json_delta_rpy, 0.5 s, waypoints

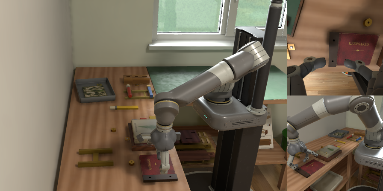R 483 340 77, -2 -9 -100, -17 -98 9, 44, tips 0 -35 158, 30 125 157, 0 33 160, -30 125 157. Base. Camera 918 1412 913, -28 -86 -42, -95 30 3

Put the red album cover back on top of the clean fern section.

{"arm": {"position": {"x": -0.3, "y": 0.6, "z": -71.5}, "rotation": {"roll": 0.1, "pitch": -0.1, "yaw": -1.0}, "thumb": {"thumb_x": 0.0, "thumb_y": 0.1, "thumb_z": -0.5}, "index": {"index_x": 0.0, "index_y": -0.1, "index_z": 0.1}, "middle": {"middle_x": 0.0, "middle_y": 0.6, "middle_z": -0.2}, "ring": {"ring_x": 0.0, "ring_y": -0.5, "ring_z": 0.4}}}
